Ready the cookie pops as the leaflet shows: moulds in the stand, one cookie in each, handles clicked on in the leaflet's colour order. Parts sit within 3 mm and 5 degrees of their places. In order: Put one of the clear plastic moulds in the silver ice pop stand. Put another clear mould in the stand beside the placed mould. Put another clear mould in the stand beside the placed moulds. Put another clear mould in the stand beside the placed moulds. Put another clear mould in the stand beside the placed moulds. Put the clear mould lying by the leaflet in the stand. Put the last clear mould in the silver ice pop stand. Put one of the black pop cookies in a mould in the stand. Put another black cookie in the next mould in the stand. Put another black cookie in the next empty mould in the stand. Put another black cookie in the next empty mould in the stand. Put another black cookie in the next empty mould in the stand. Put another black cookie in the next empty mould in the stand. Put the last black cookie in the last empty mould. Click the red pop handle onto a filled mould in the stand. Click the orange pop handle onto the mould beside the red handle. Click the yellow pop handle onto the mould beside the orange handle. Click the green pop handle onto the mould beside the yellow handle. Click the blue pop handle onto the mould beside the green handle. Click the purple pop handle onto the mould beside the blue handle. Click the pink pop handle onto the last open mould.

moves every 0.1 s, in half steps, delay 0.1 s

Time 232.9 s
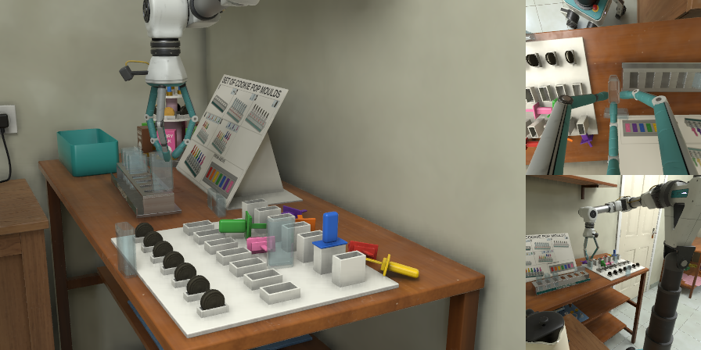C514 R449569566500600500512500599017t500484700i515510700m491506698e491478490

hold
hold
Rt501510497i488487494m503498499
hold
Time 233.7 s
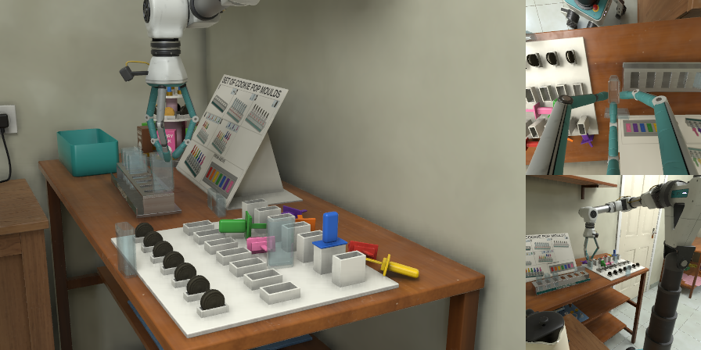C514 R449569566500600500512500599017t500484700i515510700m491505698e491478490

R440496612504500489500t501511497e458544613
R435496620506500489500t501511497e449542618
R433496621506500489500
R436494616507500491500
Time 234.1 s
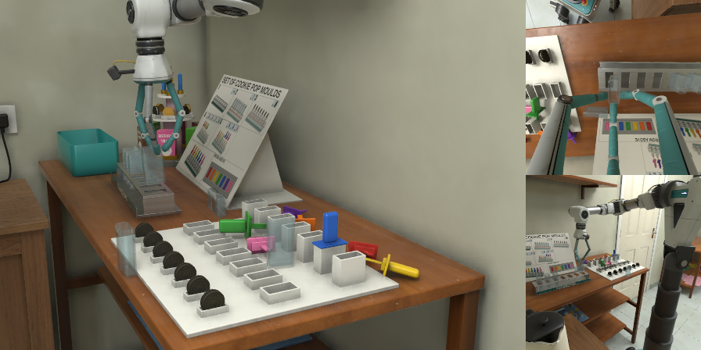C514 R440569585505600502512497599016t500485700i515510700m491505698e484485509

R439494610507500491500
R452498589
R462502565
R480508538i487486494m504498499
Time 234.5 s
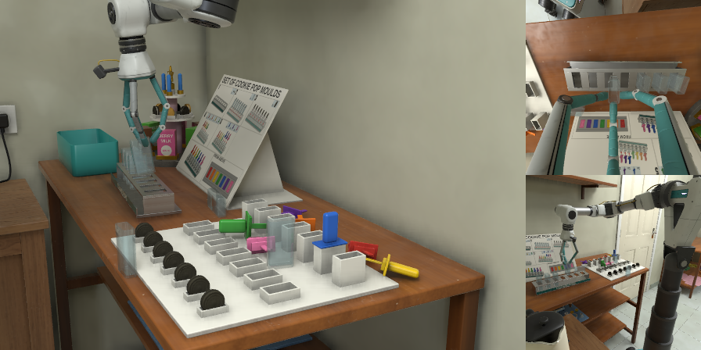C514 R430569605510599505512494599016t500485700i515510700m491505698e473490528

R489516516
R494516501
R493512495500498502500
R500508498498498511500
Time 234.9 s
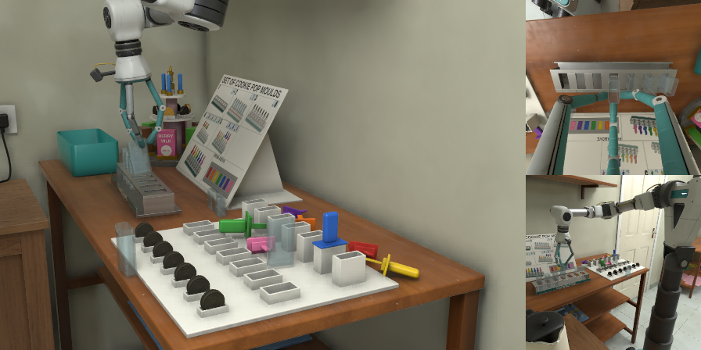C514 R427571610511599505512494599016t500484700i515510700m492505698e469491532

R511508504493500517500
R519508507491500522500
R519508507491500520500
R511504504494500513500
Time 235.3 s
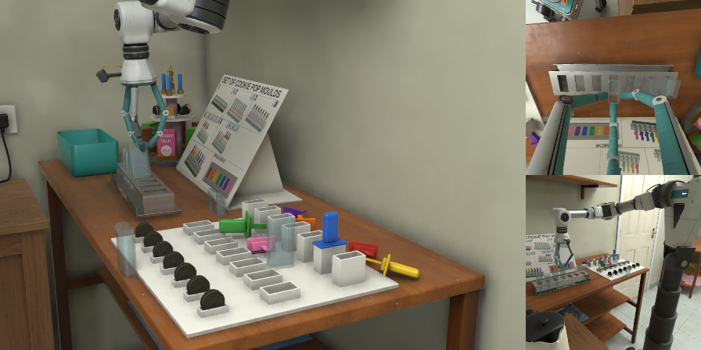C514 R428573610503600502512498599016t500484700i515510700m492505698e470492531

R504500499
R498498498500500502500
hold
hold
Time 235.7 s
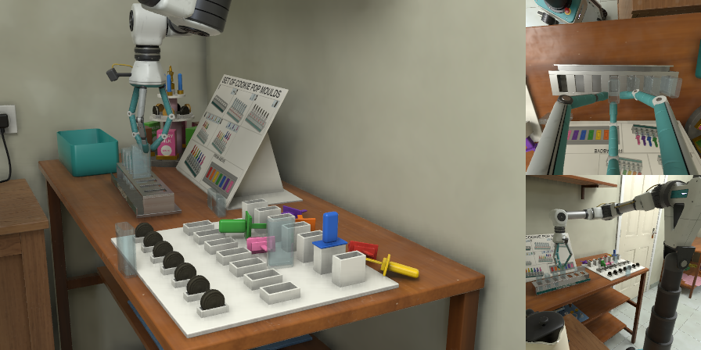C514 R430574611496600499512501599016t500484700i515510700m492505698e470493531

R498506498
R498516498
R498528498
R498532498
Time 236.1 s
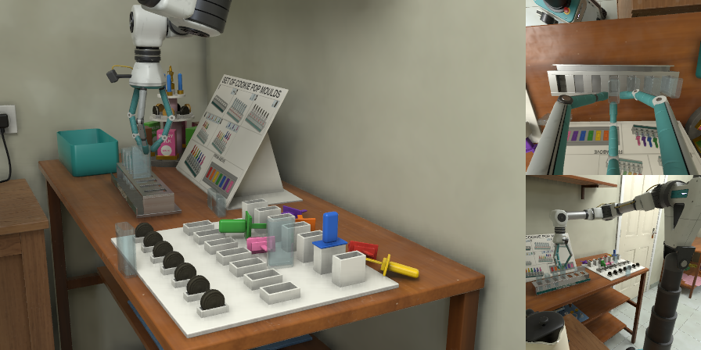C514 R430576611496600499512501599016t500484700i515510700m492505698e470494531

R497528496
R497520496t501509497i490489496m502499499
Rt500503499i497496499m501500500
R498502498t500499500i501500500m499500500
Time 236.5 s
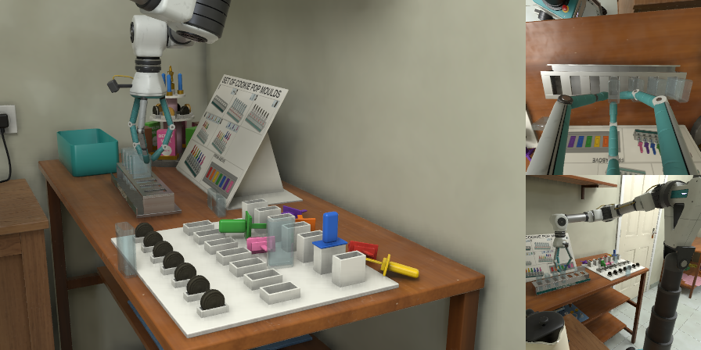C514 R430581611497600499512501599016t500484700i515510700m491505698e469496530

Rt500499500i501501500m499501500
Rt500498500i501501500m498501500
Rt500498500i502501500m497502500
Rt500495500i504502500m494504501
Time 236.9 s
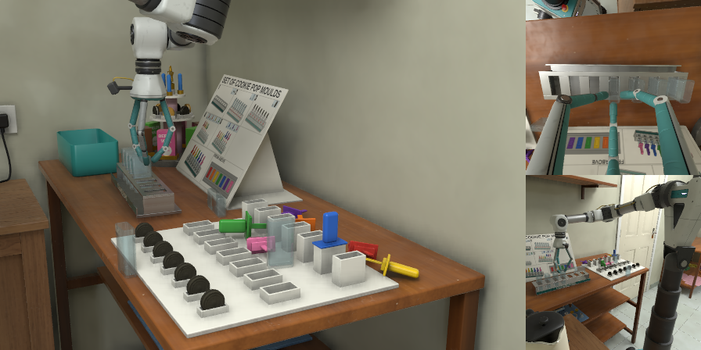C514 R430582611496600499512501599020t500482700i517512700m490506698e469496531

Ri503501499m493504501
Ri501499499m494503501
hold
Ri499499500m498501501
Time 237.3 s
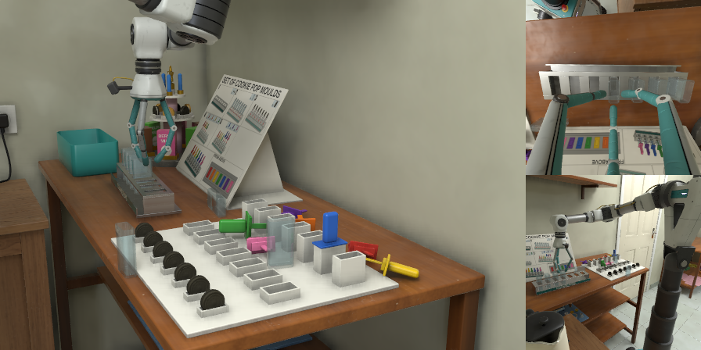C514 R430582611496600499512501599031t500477700i520512700m483510699e469496531

hold
hold
R498488498
R498478498
R499458496
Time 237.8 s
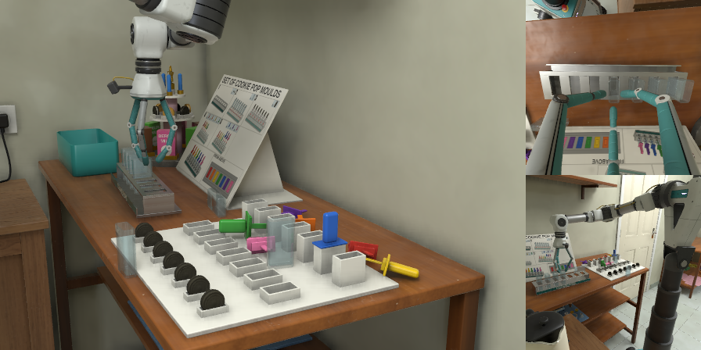C514 R430581611496600499512501599032t500477700i519511700m481511700e469496530

R501446492500504500500t500498500i502501500m498501500
R510440476500518500500t500493500i506503500m493504500
R525446453498536498500
R546462421498562498500m496502500
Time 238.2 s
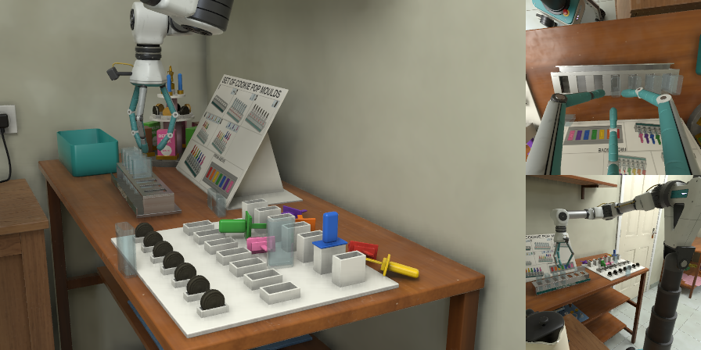C514 R431572609496600500518501598041t500473700i523513700m477514700e471493529

R561478394498584498500
R572490374498598500500
R577494367496604501500
R577496365496606501500
